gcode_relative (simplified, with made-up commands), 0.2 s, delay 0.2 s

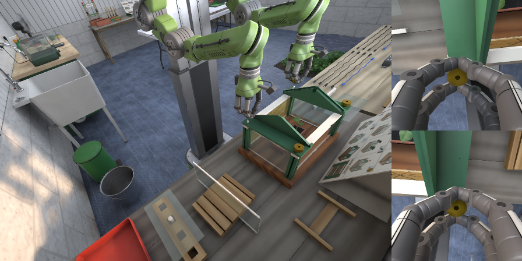R 415 -150 229, 0 0 -100, 10 -100 0, 0, tips 20 -2 145, 18 4 146, -18 3 145, -18 -4 146. L 416 149 230, 0 0 -100, -14 -99 0, 0, tips 19 7 146, 18 -4 145, -18 -5 146, -18 6 146. Base. Camera 753 -567 661, -64 36 -68, 61 78 -17

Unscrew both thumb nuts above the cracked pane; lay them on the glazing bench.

T1 G91 G1 X0.2 Y-0.5 Z-0.3 A0.0 B0.0 C-0.2 S0.0
T2 G91 G1 X0.1 Y0.4 Z0.4 A0.0 B0.0 C-0.2 S0.3
